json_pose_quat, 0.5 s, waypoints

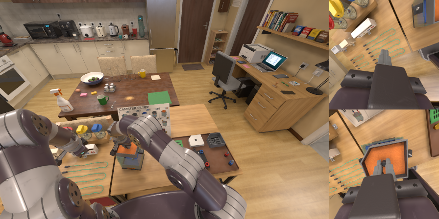R 459 164 983, 17 -4 -99, -24 -97 -1, 13. L 415 380 1051, 26 14 -95, -64 -71 -28, 0. Base. Camera 24 -9 1690, 72 -10 -69, -14 -99 0
{"right": {"position": [0.459, 0.164, 0.983], "rotation": [0.008, 0.989, -0.121, 0.086], "gripper": 0.013}, "left": {"position": [0.415, 0.380, 1.051], "rotation": [0.115, -0.921, 0.360, -0.098], "gripper": 0.000}, "base": [0.000, 0.000, 0.000]}

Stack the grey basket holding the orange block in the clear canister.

{"right": {"position": [0.459, 0.164, 0.971], "rotation": [0.005, 0.988, -0.125, 0.085], "gripper": 0.000}, "left": {"position": [0.415, 0.380, 1.052]}}
